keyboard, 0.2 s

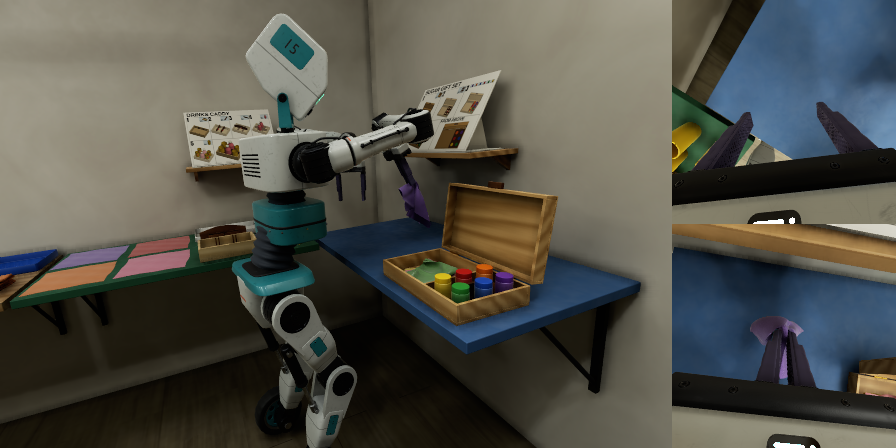R 284 179 1378, 42 89 17, 38 -1 -93, 10. L 53 257 1550, 0 100 0, 93 0 -38, 100. Base. Camera 1234, -2 23 97, 100 8 0

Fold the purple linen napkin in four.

R> a5 f14 s2 j1 x5
